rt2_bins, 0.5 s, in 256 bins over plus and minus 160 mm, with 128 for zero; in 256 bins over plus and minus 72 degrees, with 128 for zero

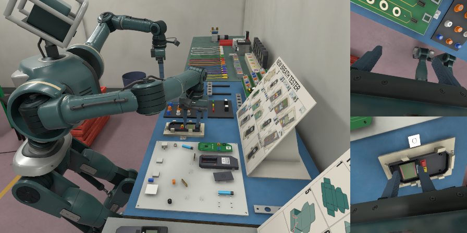R 496 7 36, -11 3 -99, -98 17 11, 40. L 388 343 146, 0 0 -100, 0 -100 0, 110. Base. Camera 404 -881 567, 3 87 -49, 100 -6 -5

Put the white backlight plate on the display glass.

0 124 119 134 128 127 128 156 128 128 128 128 128 128 0 128 128 128
